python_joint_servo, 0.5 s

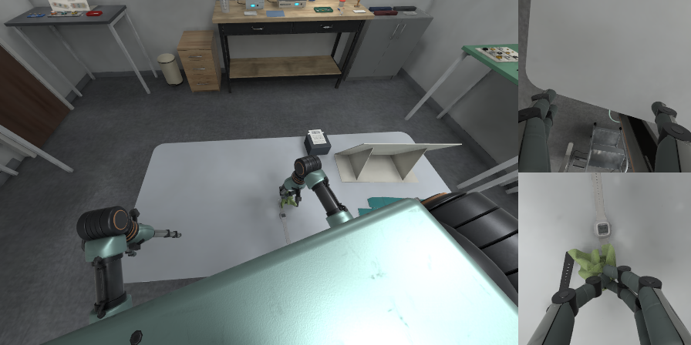R joints -6 14 105 23 -95 -69, 394 -261 98, 5 17 -99, 28 95 17, 0, tips 0 -1 145, 12 6 145, -12 7 148. L joints -8 13 124 14 -115 98, 353 275 184, 0 0 -100, 0 -100 0, 126, tips 0 75 145, 12 -74 147, -12 -74 147. Torso joints 826. Base. Head -20 57. Camera 118 -24 824, 51 -18 -84, -34 -94 0
right.servo_j([-0.112, 0.237, 1.836, 0.402, -1.657, -1.205])
right.gripper.move(0.000)
right.move_thumb(0.000, -0.001, 0.145)
right.move_index(0.012, 0.006, 0.145)
right.move_middle(-0.012, 0.007, 0.148)
left.servo_j([-0.143, 0.226, 2.165, 0.248, -2.007, 1.710])
left.gripper.move(0.126)
left.move_thumb(0.000, 0.075, 0.145)
left.move_index(0.012, -0.074, 0.147)
left.move_middle(-0.012, -0.074, 0.147)
torso.move(0.826)
base.move(0.000, 0.000, 0.000)
head.move(-0.349, 1.001)

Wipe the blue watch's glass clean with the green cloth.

right.move_thumb(0.000, 0.030, 0.121)
right.move_index(0.012, -0.016, 0.133)
right.move_middle(-0.012, -0.022, 0.130)
